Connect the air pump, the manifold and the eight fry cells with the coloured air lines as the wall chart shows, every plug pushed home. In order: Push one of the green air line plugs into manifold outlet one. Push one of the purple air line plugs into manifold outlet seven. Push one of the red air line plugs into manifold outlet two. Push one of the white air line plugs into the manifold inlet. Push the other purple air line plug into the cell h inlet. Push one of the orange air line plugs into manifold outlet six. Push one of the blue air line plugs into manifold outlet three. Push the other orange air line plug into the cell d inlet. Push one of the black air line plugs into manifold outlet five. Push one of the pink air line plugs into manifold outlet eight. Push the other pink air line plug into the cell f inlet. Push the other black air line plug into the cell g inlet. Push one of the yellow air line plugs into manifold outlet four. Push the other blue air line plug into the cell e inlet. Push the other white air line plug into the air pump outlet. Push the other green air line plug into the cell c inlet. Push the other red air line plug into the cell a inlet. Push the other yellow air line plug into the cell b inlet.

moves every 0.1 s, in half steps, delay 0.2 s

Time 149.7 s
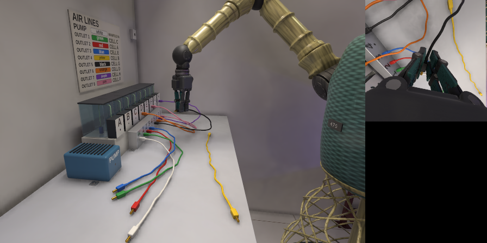C517 R501554484500600499563499422013e590428525

R476500603503536500500e508512525
R476500603503536500500
R477500600503536500500
R477500600501534502500
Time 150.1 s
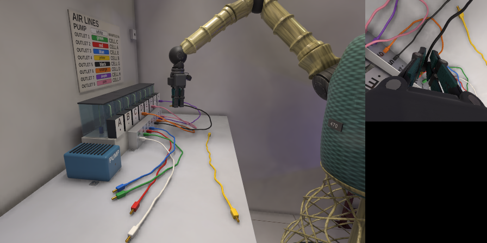C517 R496553504500600499541500409013e593430531

R477500600500532500500e498522525
R477500600502530499500e495524525
R475500601503528500500e491524520
R475500601501528502500e490526519
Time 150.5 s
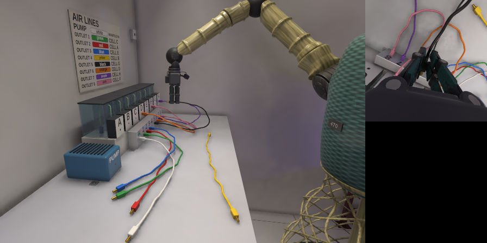C517 R490553526500600499516499401013e593434536

R474502597501524502500e484530518
R469508594503522500500e478536518
R459526573503518500500e461544509
R450540547501512502500
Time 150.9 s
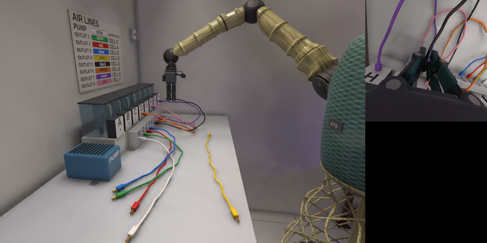C517 R484554552500600500493500400013e591441541

R455538521
R467530507
R483514498
hold
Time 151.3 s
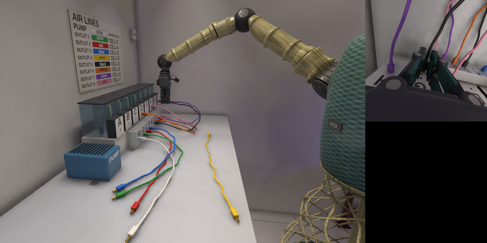C517 R475561561501600500485500401013e581451542

R499498496
hold
hold
R502498499
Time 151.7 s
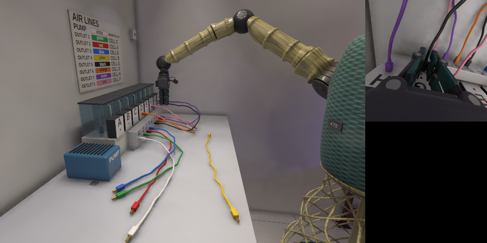C517 R473563561500600500485500401013e579453542

hold
R503496497
hold
hold
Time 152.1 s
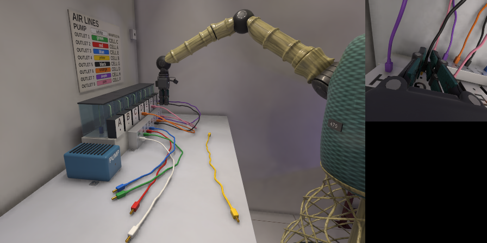C517 R473563561500600500486500401013e579453542

hold
R492498496
R483500496
R482502500
R486504502
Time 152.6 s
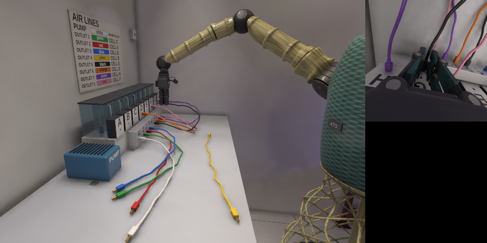C517 R472563561500600500486500401013e579453541

R488502502
R492500499
hold
R497498500
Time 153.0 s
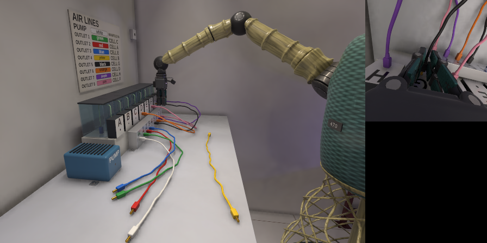C517 R469564561500600500486500401013e576455540

hold
hold
R492498499
R486498502
R480498501
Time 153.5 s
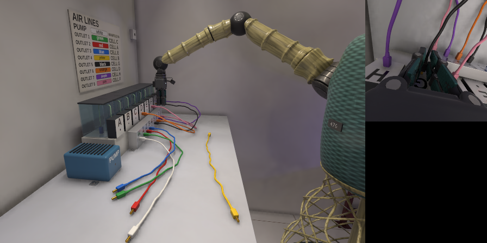C517 R468564561500600500486500401013e575455540

R478498502
R480498501
hold
hold
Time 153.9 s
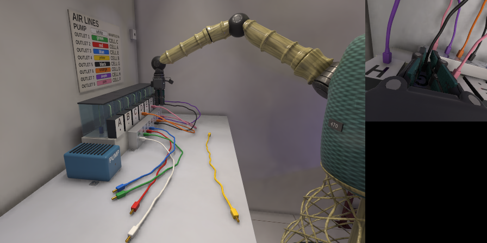C517 R466564561501600500486500401013e573457539

R493500501
R497500500503502503515
hold
R499498498
R502496499498500501500
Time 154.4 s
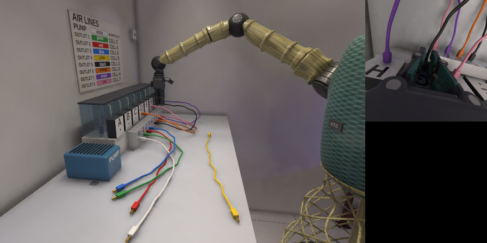C517 R466564561501600500486500401013e573457539

R504492499
R516478497
R532460494
R555448491e556450514
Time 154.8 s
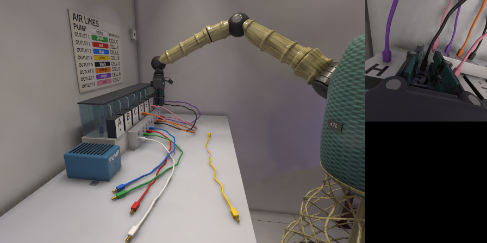C517 R465564561500600500485500401028e573457539

R575450484500502500500e571442516
R582470468500510500500e571438504
R583490449502522499532e557438487
R576498432500532497500
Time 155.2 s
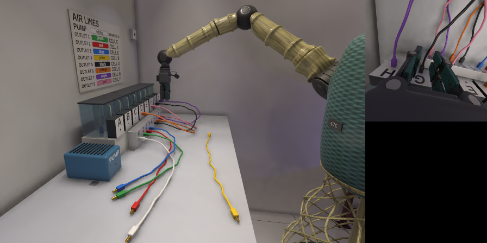C517 R477554560499600500485500401028e585446542

R571500423499540498500
R568500420499546498500
R566500419499550498500
R566502419499554498500
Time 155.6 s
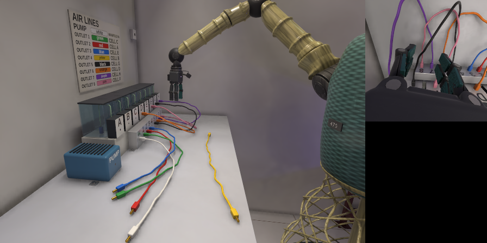C517 R494553546499600500463500407060e596432536

R566502419499556498500e516444422
R566500419499558498500e515448418
R564502421499558498500e512452414
R564510421499558498500e507458411
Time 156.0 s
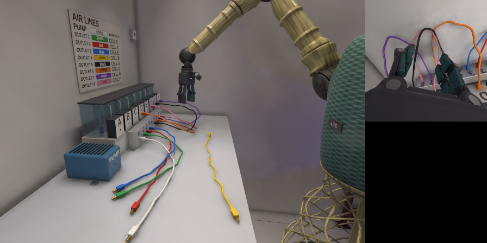C517 R508554529499600500429500430060e600418519

R564520423499558498500e501466411
R561532426499556498500e492476415
R556544430499552498500e481488424
R551556437499548498500e469498435
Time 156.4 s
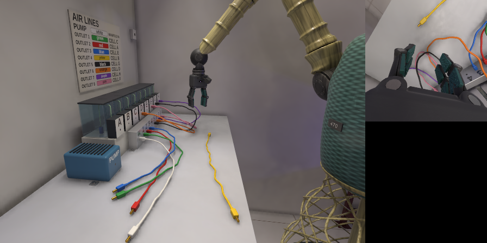C517 R523556512500600500405500468060e602409499

R545560447500542500500e462508445
R532558463500536500500
R518550477499530498500
R508528491499518498500
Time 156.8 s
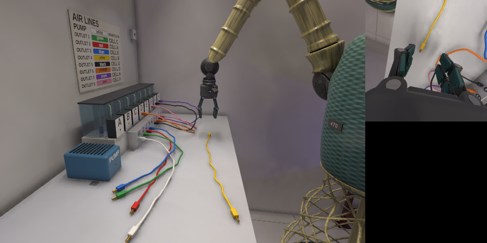C517 R534568498500600501400500505060e596408483

R503508497
hold
hold
hold
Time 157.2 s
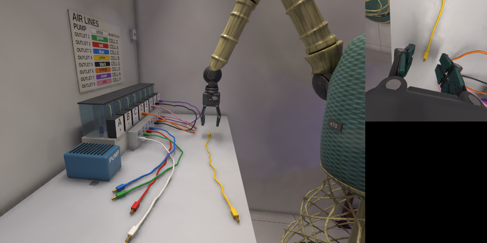C517 R537575495501600500402501520060e590410480

hold
R500500500
R497500500
hold
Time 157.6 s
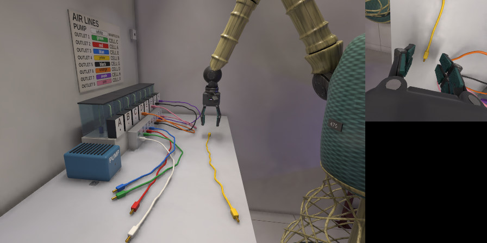C517 R537575495501600500402501520060e590410480

hold
R502500499
hold
R500512497498500501467
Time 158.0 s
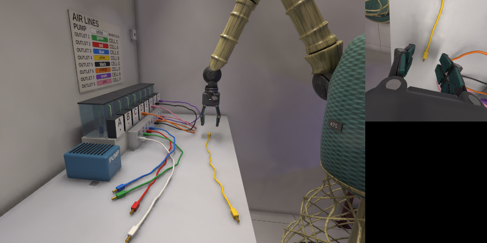C517 R537575495501600500402501520060e590411480

R498534494498502501500
R498552494
R496560495502502499500
R497554497
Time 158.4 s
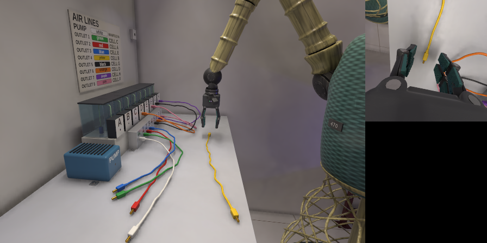C517 R537578495500600499402500520044e587412481

R502540499
R502522499
R502508499
R502504499
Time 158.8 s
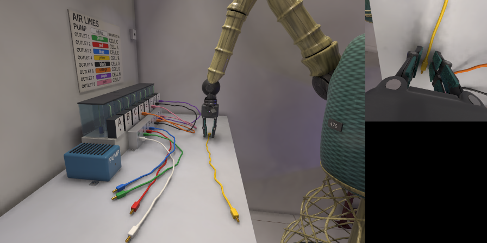C517 R536590494501600500402501521027e577420482

hold
R502504499500500500490
R502504499500500500490
R500504500500500500478
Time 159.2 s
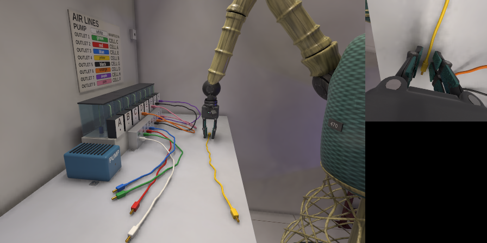C517 R536590494500600500402500521027e577420482

hold
hold
hold
hold
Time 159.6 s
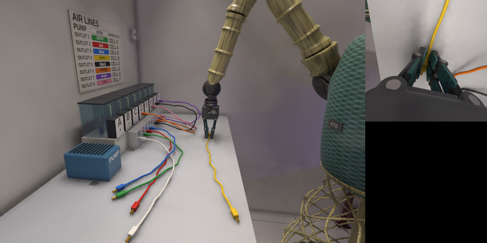C517 R536591494500600500402500521013e577420483

hold
R500478500
R500450500500498500500
R499422498500488500500e565454493
R494406499500476500500e578448500
R477404506500464500500e574456511
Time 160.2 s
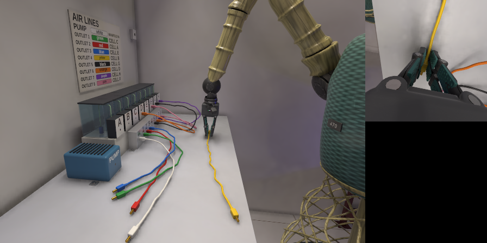C517 R536586494500600500402500520013e581417482

R461412512502456499500e560470525
R442422517502450499500e540486539
R429434520499446498500e521502550
R415454523499442498500e496518561
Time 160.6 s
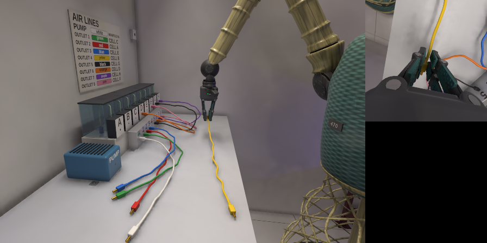C517 R531565495500600500400500495013e597407484

R407470526500440500500e478530568
R402486527501438502500e464540569
R402496527501438502500
R402500527501440502500
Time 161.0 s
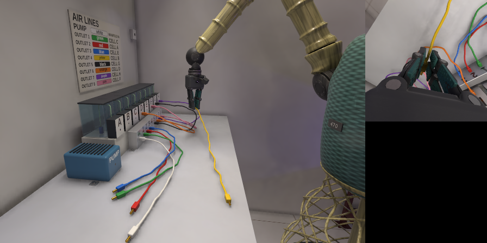C517 R514554500501600500412501453013e597411497

R404504528500442503500
R407516526498444501500
R417536522500448500500e443572550
R445566515501452502500
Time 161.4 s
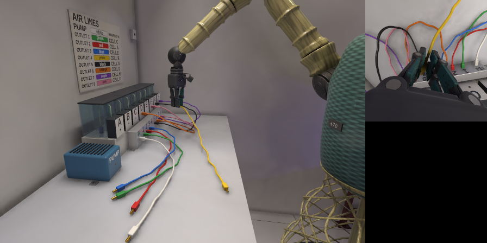C517 R495554506501600501438501422013e587422510

R473588505500458503500
R485590494500468503500
R485582492501480502500
R485564489501490502500
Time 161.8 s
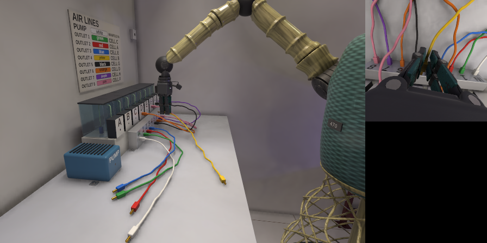C517 R479564510501600500472501404013e575437519

R487542490
R492520494
hold
hold
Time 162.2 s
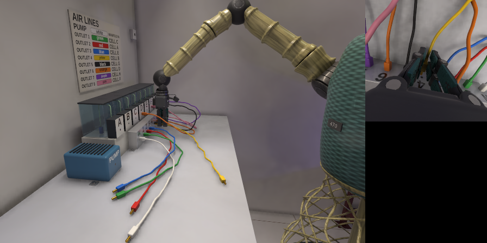C517 R475581508500600501485501401013e566446518

hold
hold
R497498497
R493496495
R491498495
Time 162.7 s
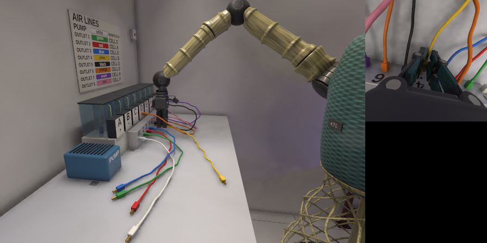C517 R475582508500600501485501401013e566446518

R490500498
R488502502e495514509
R487504503e495516509
R488504502e494510502
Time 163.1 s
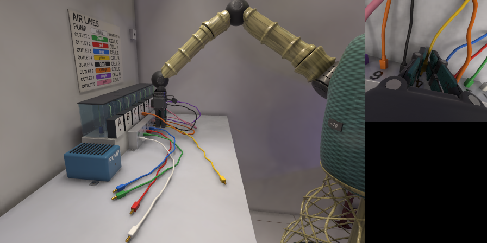C517 R473582507500600501485501401013e565447517

R492498499e496504498
Re497502500
hold
R497500500
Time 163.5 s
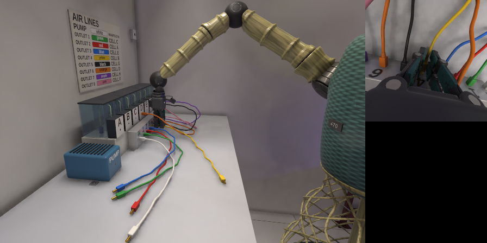C517 R471582508500600500485500401013e564449519

hold
hold
R493500501
R486500502
R480500501
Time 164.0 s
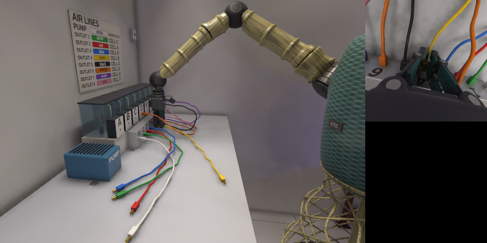C517 R471582508500600501485501401013e564449519

R478500502
R478500502500498503500
hold
hold
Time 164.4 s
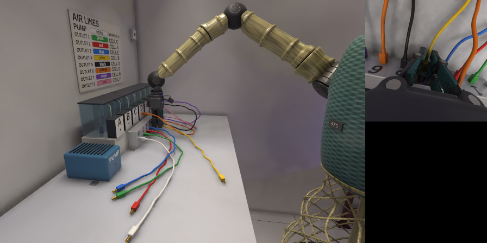C517 R468582508501600500485501401013e562451518

R493500501
R497500500500500503515
R499500498
hold
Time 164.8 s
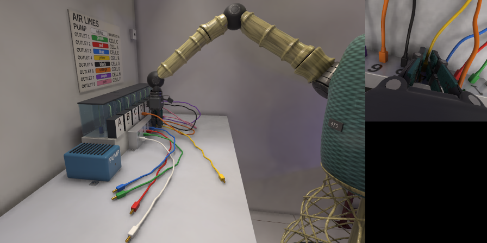C517 R468582508501600500486500401013e562451519

hold
R504494499
R514476498
R525454495
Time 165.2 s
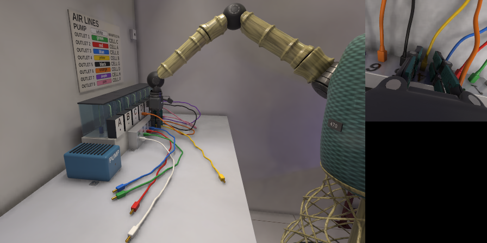C517 R468582508500600500486500401028e562451519

R530426493500498500500
R529410491500494500532
R517404483500490500500
R503410469500486497500e532464494
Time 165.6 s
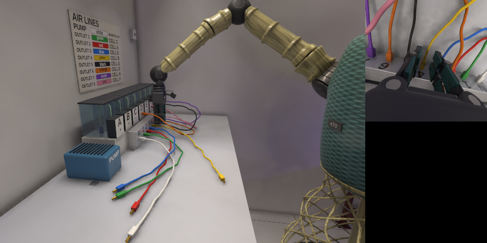C517 R473573508500600500486500401028e569443519

R493438438500482497500e509478480
R488470411502480499500e488488463
R485490398500478500500
R484498393500478500500
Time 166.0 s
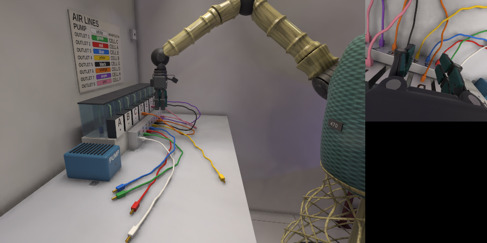C517 R474555500500600500497500400060e576435517

R487506397500478500500
R487510397499476498500
R487514397499474498500e467516460
R487520399498474501500e467520460
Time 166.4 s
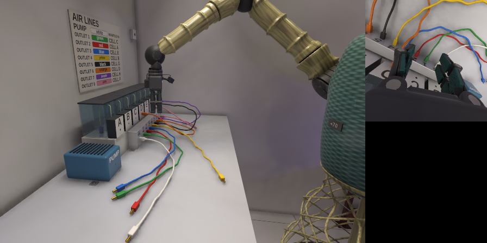C517 R472554480500600501511501401060e570434506

R487522399498474501500e466520456
R488524398500474500500e463522453
R487524399500474500500
R487524399498472501500
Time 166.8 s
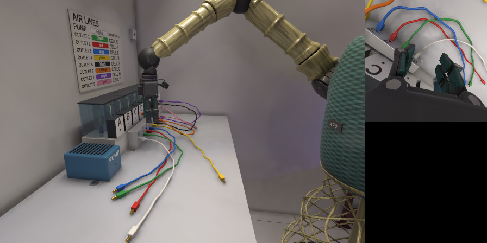C517 R468558455500600500533500406060e562438496

R489524400498472501500
R488522401498474501500
R487524399498476501500
R487524399498478501500e467536444
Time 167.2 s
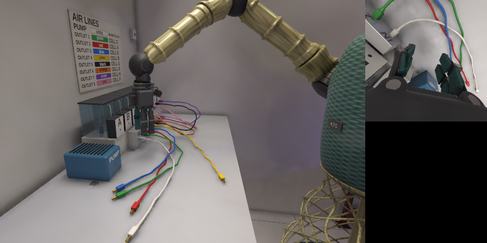C517 R465564433500600501552501415060e554443483

R489524400500478500500e470538445
R488524401500478500500
R486524402498480501500
R487522407498482501500
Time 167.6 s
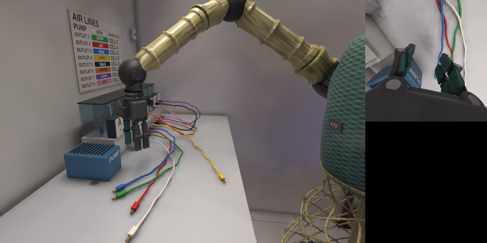C517 R463569410500600501566500425060e547451470

R490520422498486501500
R493514441498488501500
R497506469
hold
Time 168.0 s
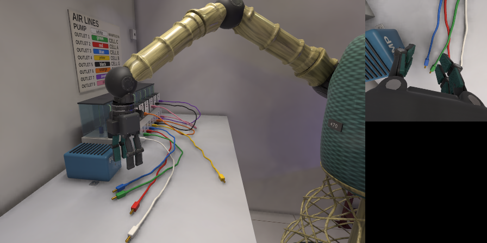C517 R460574390500600500576500435060e542459457

hold
R498500501500498500500
hold
hold
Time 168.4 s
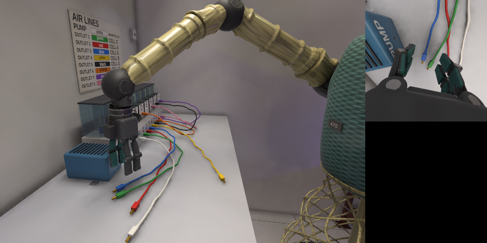C517 R460575386500600500578500437060e542461454

hold
hold
R503500500
hold
R501498502
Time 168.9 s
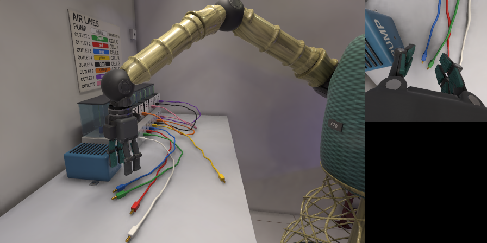C517 R459575386500600500579500438060e542461454

hold
R500500500
hold
R499512498500500500463
R496534498e487524500
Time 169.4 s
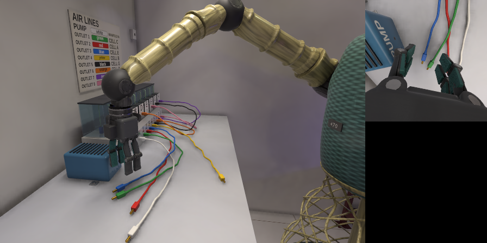C517 R460575387500600500579500438060e542461454

R493554498
R494562499
R499556498
R502540499
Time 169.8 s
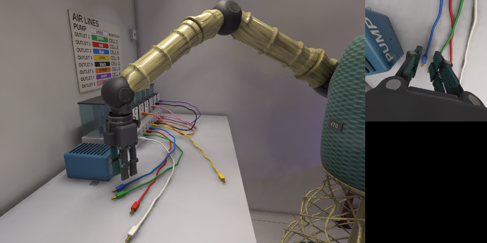C517 R459580386500600500578500438029e539465453

R502524499
R500508500
hold
R500506500500498500490
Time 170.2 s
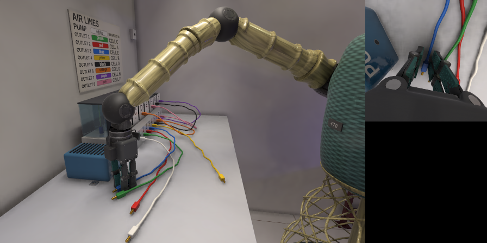C517 R459590386500600500579500438023e537470452

R500506500500498500490
R500506500501500502490
R500506500501500502493
R500506500500500500493
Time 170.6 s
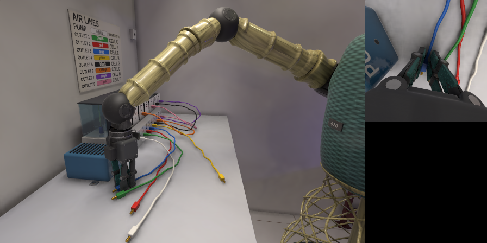C517 R459591386500600500579500439014e537470452

R500506500500500500493
hold
hold
R500480500
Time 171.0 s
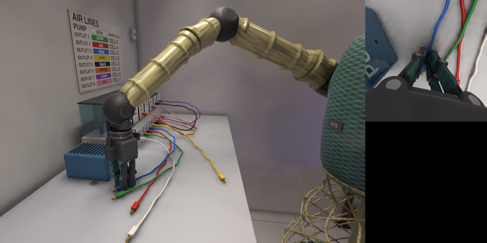C517 R459591386500600500579500439013e537470452

R500452503500502500500
R503424519500506500500e519456526
R506416539500510500500e523448540
R508432566499514498500
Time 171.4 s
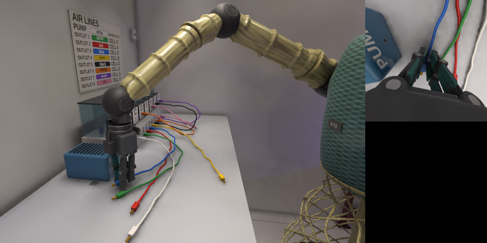C517 R458586386500600500579500438013e539467452

R512454586499518498500
R512468596500520500500
R513472601502520499500
R515476599502522499500e527468566
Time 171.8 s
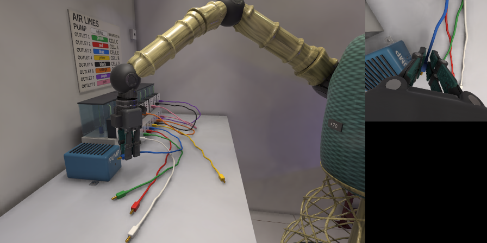C517 R461571402499600499570500429013e544455464

R513476601502524499500
R513476601502524499500
R515476599502524499500
R515476599500526500500
